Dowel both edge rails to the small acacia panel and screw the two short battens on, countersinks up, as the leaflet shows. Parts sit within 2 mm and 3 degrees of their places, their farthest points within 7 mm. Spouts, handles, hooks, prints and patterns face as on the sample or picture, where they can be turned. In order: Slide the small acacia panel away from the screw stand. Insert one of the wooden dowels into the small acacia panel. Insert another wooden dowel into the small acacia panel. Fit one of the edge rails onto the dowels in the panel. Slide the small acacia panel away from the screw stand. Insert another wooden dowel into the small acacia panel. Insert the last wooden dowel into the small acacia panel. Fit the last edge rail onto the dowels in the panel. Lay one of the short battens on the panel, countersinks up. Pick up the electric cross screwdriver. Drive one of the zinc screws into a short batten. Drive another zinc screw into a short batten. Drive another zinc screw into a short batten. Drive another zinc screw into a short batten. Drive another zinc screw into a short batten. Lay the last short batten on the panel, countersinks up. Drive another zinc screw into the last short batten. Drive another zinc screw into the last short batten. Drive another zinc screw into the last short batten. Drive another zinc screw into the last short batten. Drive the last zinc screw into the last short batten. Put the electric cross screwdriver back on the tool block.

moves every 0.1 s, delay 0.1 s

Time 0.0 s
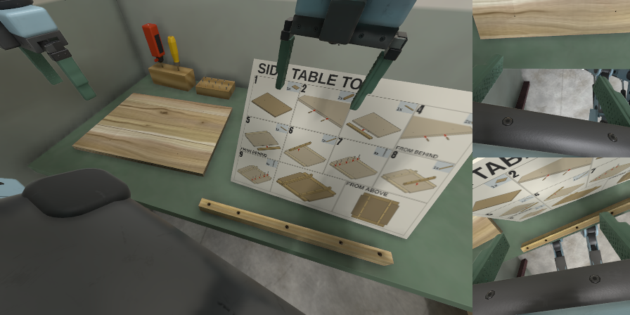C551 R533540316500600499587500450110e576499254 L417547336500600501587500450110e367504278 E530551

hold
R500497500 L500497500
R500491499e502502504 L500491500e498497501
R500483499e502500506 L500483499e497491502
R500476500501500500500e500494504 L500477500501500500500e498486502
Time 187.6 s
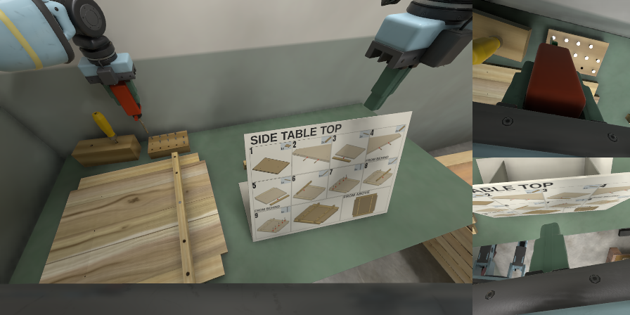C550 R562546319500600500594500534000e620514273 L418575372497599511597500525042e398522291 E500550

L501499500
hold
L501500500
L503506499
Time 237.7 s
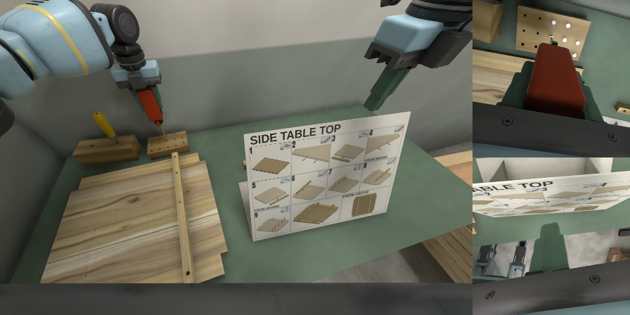C550 R562546319500600500594500534000e620514274 L434580372500600501597500526042e410528298 E500550

L499505500
hold
hold
hold
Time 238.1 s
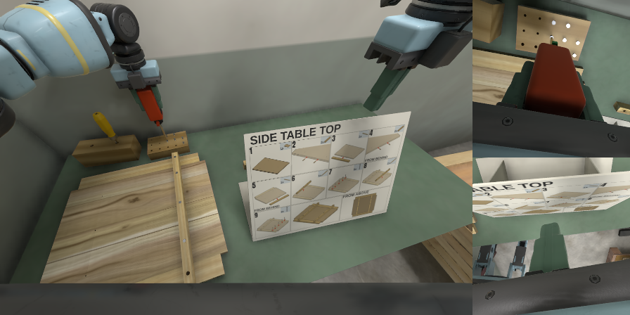C550 R562546319500600500594500534000e620514274 L434580372500600501597500526042e410528298 E500550

hold
hold
L499491500
L499478500
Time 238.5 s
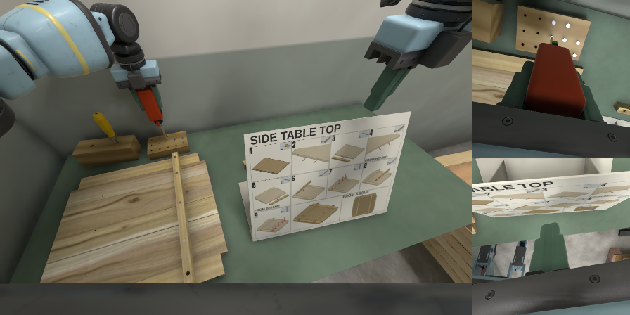C550 R562546319500600500594500534000e620514274 L434580372500600501597499526042e410528298 E500550

L501468500
L501470499
L500481500e507489500
hold
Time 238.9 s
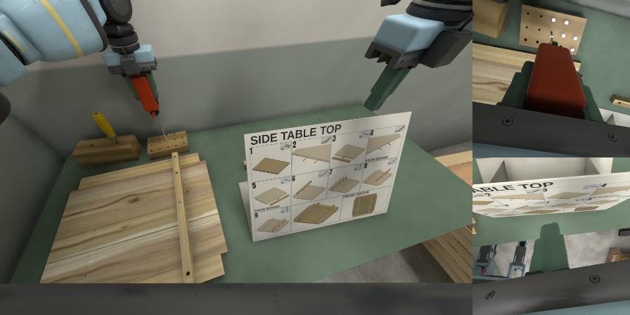C550 R562546319500600500594500534000e620514274 L434570372500600500597500526042e412524298 E500550

hold
hold
L511491488500506500500
L522483476500511500500
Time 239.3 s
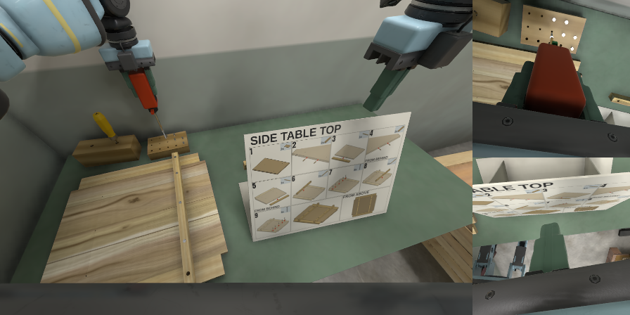C550 R562547319500600500594500534000e620514274 L434569372500600500597500526042e413522298 E500550

L527478469500514500500
L529478467500515500500e487483489
L530477466500515500500
L530477466499515500500
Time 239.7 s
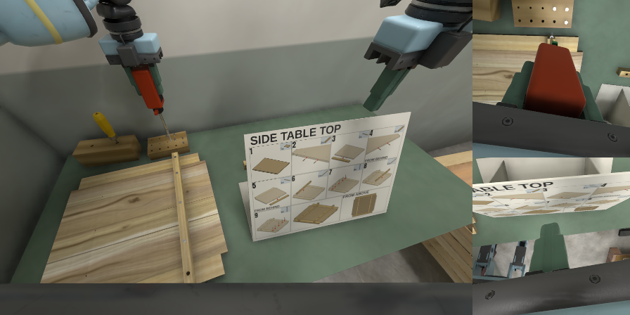C550 R562546319500600500594500534000e620514274 L445560360500600501600500506042e406516293 E500550

L530476466499515499500
L530477467499515499500
L526479471500513500500e503486495
L522483476500511500500e504487496
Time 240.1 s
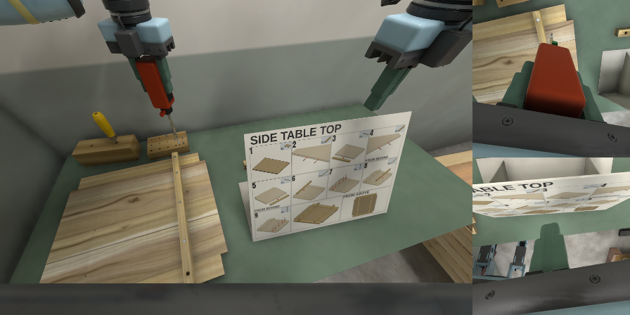C550 R562546319500600500594500534000e620514274 L458551345500600500599500484042e405510290 E500550

L513490486499507500500
hold
L500500500
L500499500
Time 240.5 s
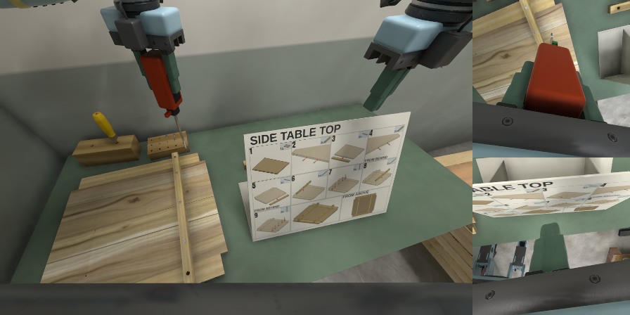C550 R562546319500600500594500534000e620514274 L464547338500600500596500473042e406507290 E500550

hold
hold
hold
L500498499
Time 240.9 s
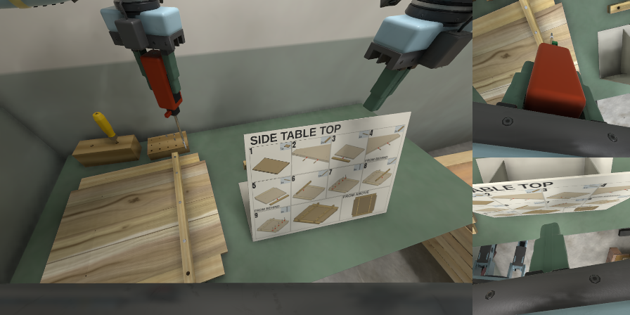C550 R562546319500600500594500534000e620514274 L464547338500600499596500473042e406507290 E500550

hold
hold
hold
B500500502
B500498508
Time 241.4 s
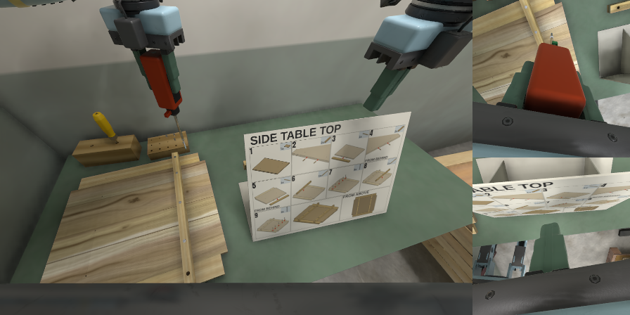C550 R562546319500600500594500534000e620514274 L464546338500600499596500473042e406507290 E500550

B499495517
L501499500 B499493527
B499491537
B498489545
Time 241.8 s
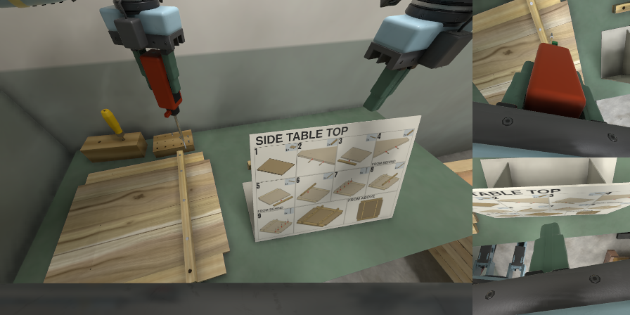C550 R562546319500600500594500534000e620514274 L464546338500600499596500473042e406507290 E500550

B498487552
B498485558
B498483565
B498482570
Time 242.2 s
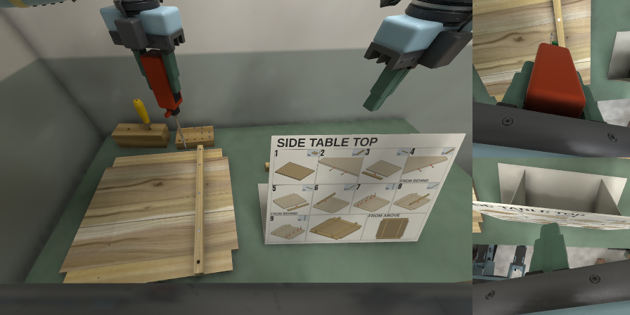C550 R562546319500600500594500534000e620514274 L464546338500600500596500473042e406507290 E500550

B498481574
B498480577
B498480579
B498480580
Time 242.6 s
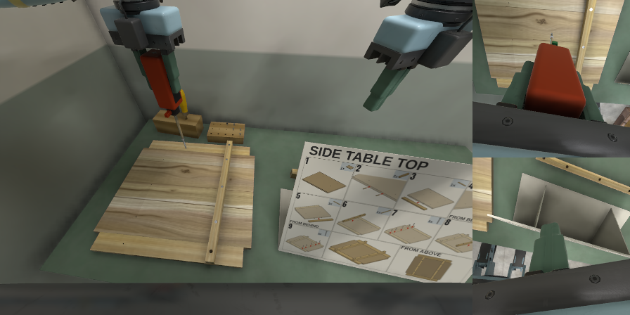C550 R562546319500600500594500534000e620514274 L464546338500600500596500473042e406507290 E500550

B499480580
B499480579
B498481576
B498482573
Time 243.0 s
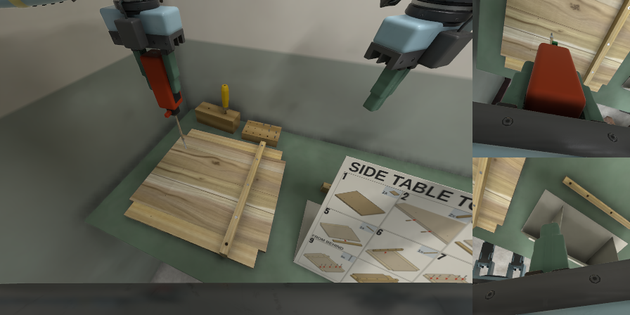C550 R562546319500600500594500534000e620514274 L464546338500600500596500473042e406507290 E500550

B498482568
B498484563
B498486556
B498488549
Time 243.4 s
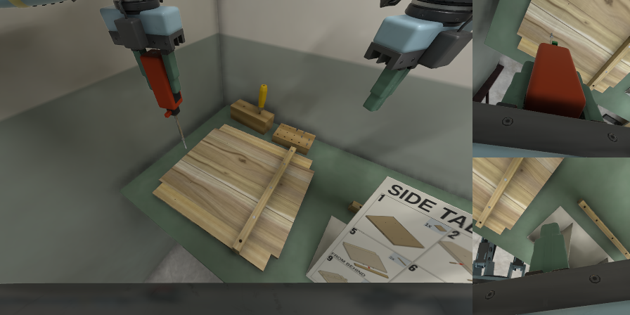C550 R562546319500600500594500534000e620514274 L464546338500600500596500473042e406507290 E500550

B499489542
B499491533
B499494524
B499497515
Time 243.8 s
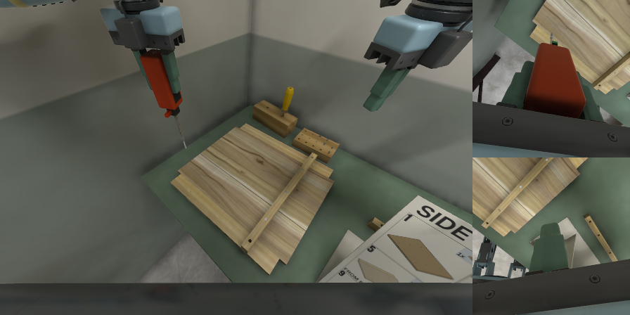C550 R562546319500600500594500534000e620514274 L464546338500600500596500473042e406507290 E500550

hold
hold
hold
hold
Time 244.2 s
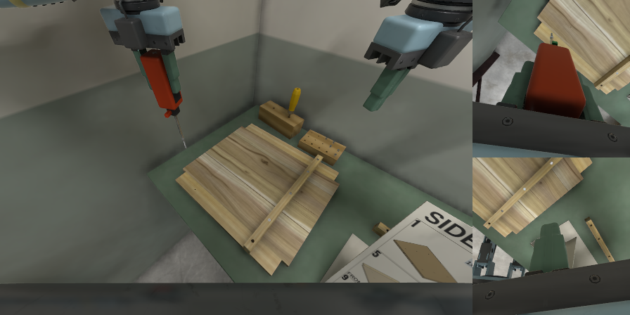C550 R562546319500600500594500534000e620514274 L464546338500600499596500473042e406507290 E500550

hold
hold
L508502490500506500500
L517505481500513500500
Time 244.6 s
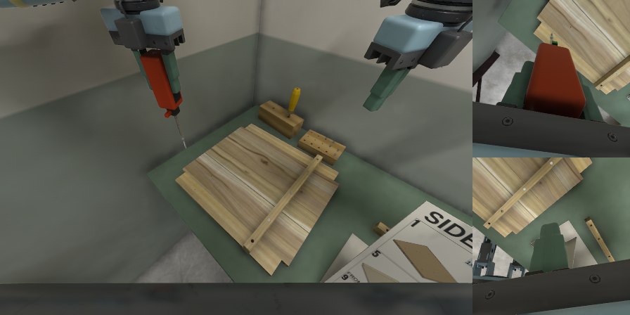C550 R562546319500600500594500534000e620514274 L464546338500600499596500472042e406507290 E500550

L522507475500517500500
L523507474500518500500
L524507473500518500500
L523508473500518500500e506499502
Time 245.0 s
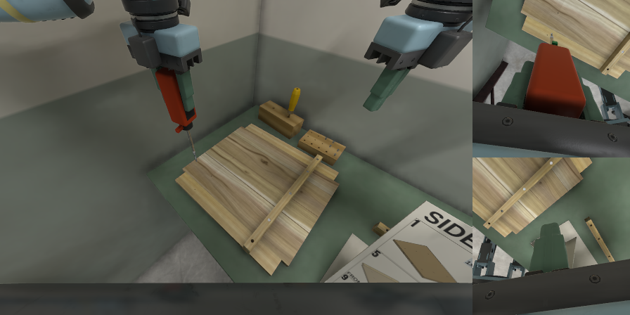C550 R562546319500600500594500534000e620514274 L474550327499600500586500449042e407508290 E500550

L523507473500518499500e508499503
L524507474499518499500e510500504
L524508474499518500500
L523507474500518500500
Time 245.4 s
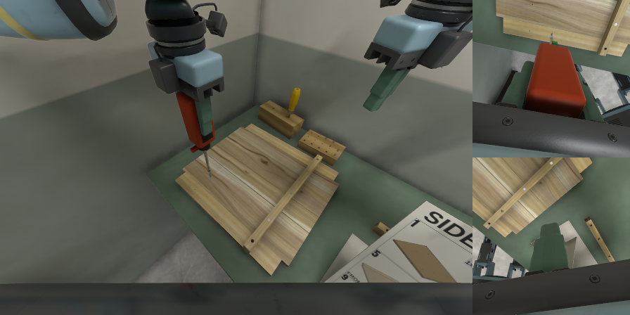C550 R562546319500600500594500534000e620514274 L484554315500600499568500427042e410508292 E500550

L523507473500518500500
L523507473500517500500
L524507474500518499500
L524508474500518499500e519501505
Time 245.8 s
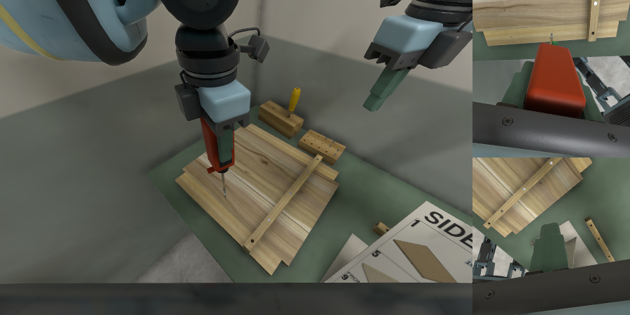C550 R562546319500600500594500534000e620514274 L495557303500600500546500411042e417509294 E500550

L523508474500518500500e521499504
L523507474500518500500e523500504
L524507473500518500500e524501504
L523508474500517500500e525503504
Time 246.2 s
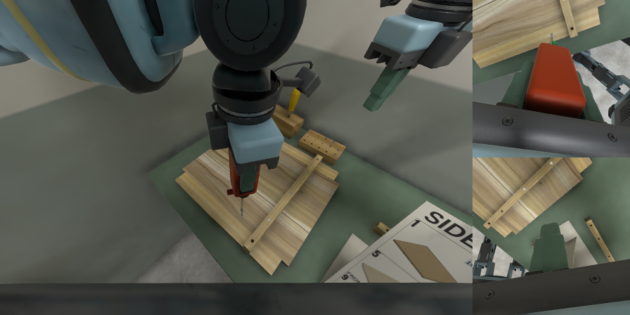C550 R562546319500600500594500534000e620514274 L505561291500600500520500402042e426509296 E500550

L519509479500514500500e521503503
L514511484500511500500e516503502
L507507492500506500500
hold
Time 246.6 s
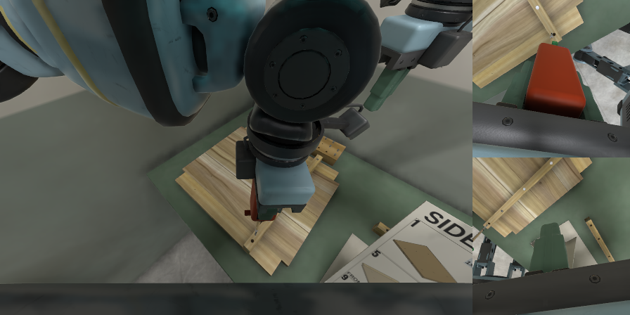C550 R562546319500600500594500534000e620514274 L512566282499600500500500400042e436511298 E500550

hold
hold
hold
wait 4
L495507497
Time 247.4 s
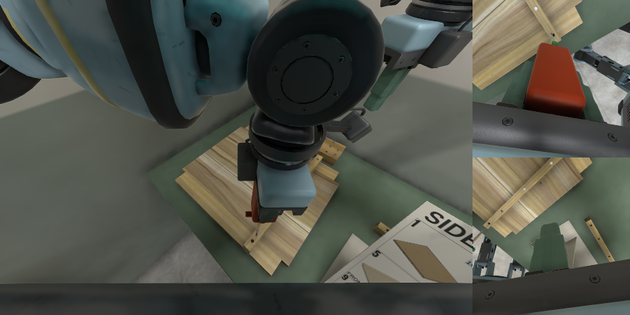C550 R562546319500600500594500534000e620514274 L512566282500600500500500400042e436511298 E500550

L492514495500500499500
L494516496
L498515499
L500515500
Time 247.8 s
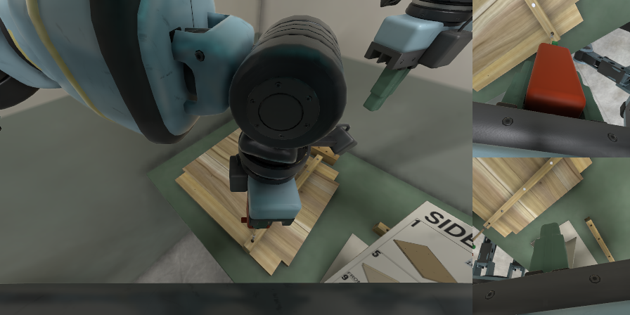C550 R562546319500600500594500534000e620514274 L510571281501600500500500400042e434513299 E500550

L500515499
L500513499
L500510500
L500508500
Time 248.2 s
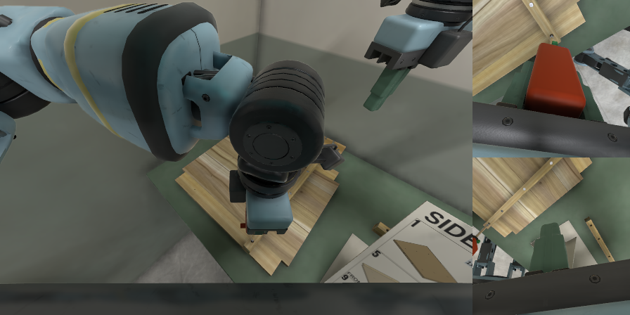C550 R562546319500600500594500534000e620514274 L510578281501600500500500400042e435517300 E500550

L500508500
L500509500
hold
hold
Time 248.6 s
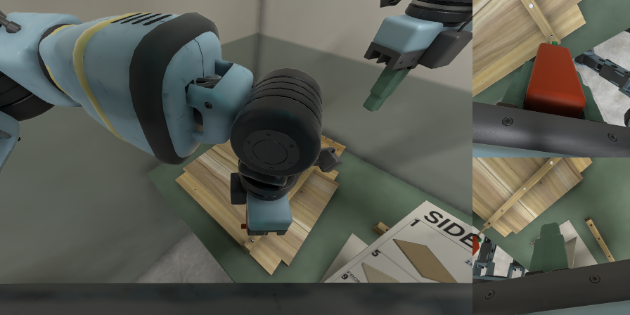C550 R562546319500600500594500534000e620514274 L510579281501600500500500400042e435518300 E500550

L499510500
hold
L500510501
L500510501
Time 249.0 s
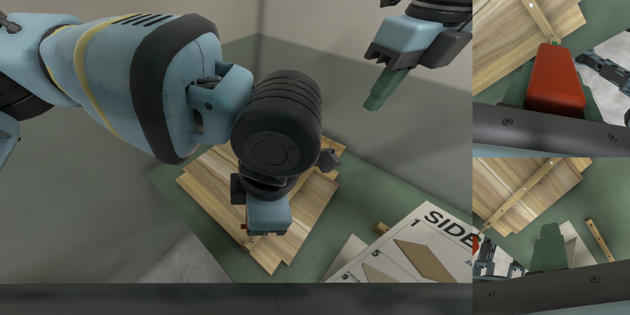C550 R562546319500600500594500534000e620514274 L510579281501600501500501400042e435518300 E500550

hold
L500510500
L500510500
L500510500
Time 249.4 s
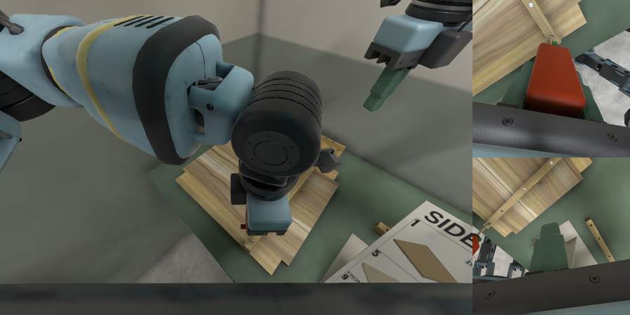C550 R562546319500600500594500534000e620514274 L510579281500600500500500400042e435518300 E500550

L500510500
L500510500
L500510500
L500510501
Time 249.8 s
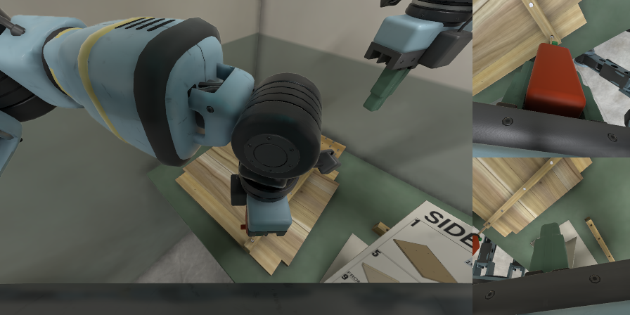C550 R562546319500600500594500534000e620514274 L510579281500600500501500400042e435518300 E500550

L500511501
hold
hold
L500511500
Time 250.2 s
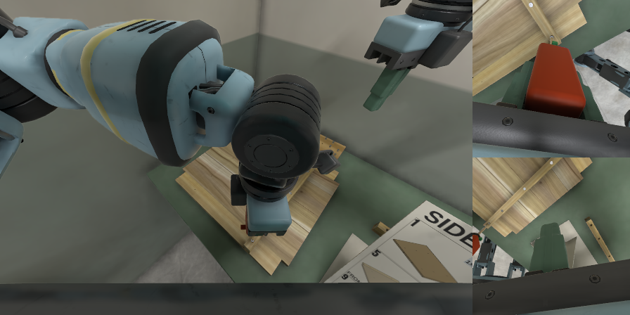C550 R562546319500600500594500534000e620514274 L510580281500600500501500400042e435519301 E500550

hold
L500511500
hold
L500511500
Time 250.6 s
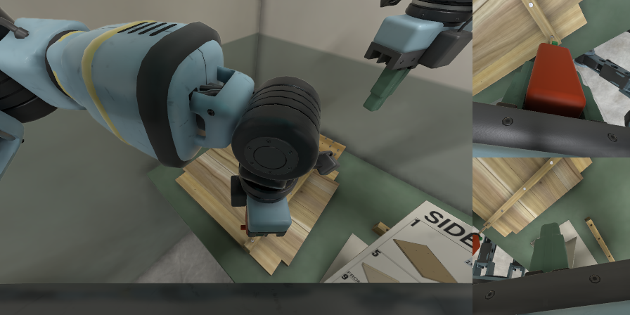C550 R562546319500600500594500534000e620514274 L510580281500600500501500400042e435519301 E500550

hold
hold
hold
hold
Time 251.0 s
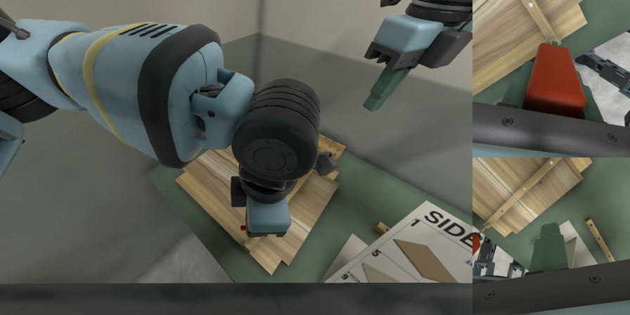C550 R562546319500600500594500534000e620514274 L510581281500600500501500400042e435519301 E500550

hold
R507508502499507499540 L500501500
R514516503499513499500 L500491501e499494498
R518520503498517498500 L501480506e497487496
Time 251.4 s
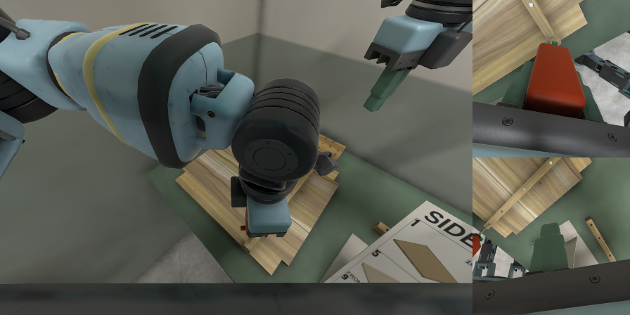C550 R563547319501600500595499530003e621515274 L510580281500600500501500400042e435519301 E500550

R519520502498518498500 L502473512
R518521502498518498500 L503476524
R518521502499518498500 L505481534
R519521503499518498500 L505485534
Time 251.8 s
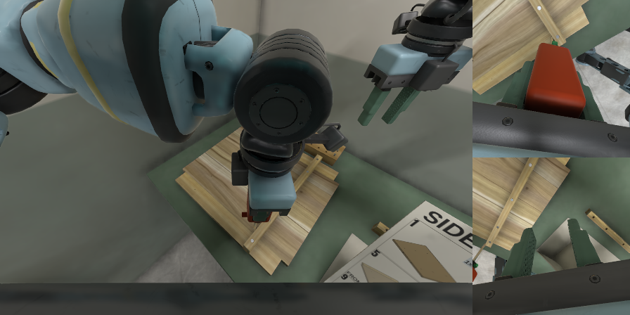C550 R571557320503600496600497504040e624519271 L511572287501600500500500400042e434515299 E500550

R519521503498518498500 L505488528
R518521502498518498500 L503493516
R518521501498518498500
R519520500499518498500
